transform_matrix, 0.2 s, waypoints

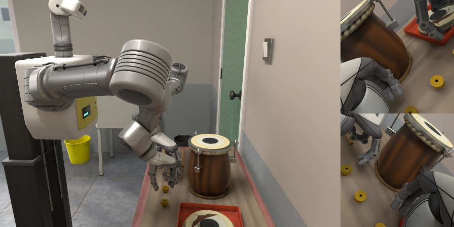R 422 -145 103, -1 0 -100, 88 47 -1, 39, tips 14 23 134, 25 79 136, 7 79 135, -11 43 71. L 423 26 79, 0 0 -100, -95 30 0, 40, tips 14 -23 134, 26 -79 135, 7 -79 135, -11 -44 71. Base. Camera 481 -928 595, -4 96 -28, 100 4 -1
right matrix: -0.472 0.882 -0.008 0.422 0.882 0.472 0.001 -0.145 0.005 -0.007 -1.000 0.103; gripper: 0.039; thumb: 0.014 0.023 0.134; index: 0.025 0.079 0.136; middle: 0.007 0.079 0.135; ring: -0.011 0.043 0.071
left matrix: -0.304 -0.953 -0.001 0.423 -0.953 0.304 0.004 0.026 -0.003 0.002 -1.000 0.079; gripper: 0.040; thumb: 0.014 -0.023 0.134; index: 0.026 -0.079 0.135; middle: 0.007 -0.079 0.135; ring: -0.011 -0.044 0.071
base: 0.000 0.000 0.000

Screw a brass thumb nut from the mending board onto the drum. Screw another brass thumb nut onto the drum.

right matrix: -0.470 0.883 -0.004 0.423 0.883 0.470 0.001 -0.145 0.003 -0.003 -1.000 0.079; gripper: 0.040; index: 0.025 0.078 0.135
left matrix: -0.304 -0.953 0.001 0.423 -0.953 0.304 0.002 0.026 -0.002 0.000 -1.000 0.076; gripper: 0.039
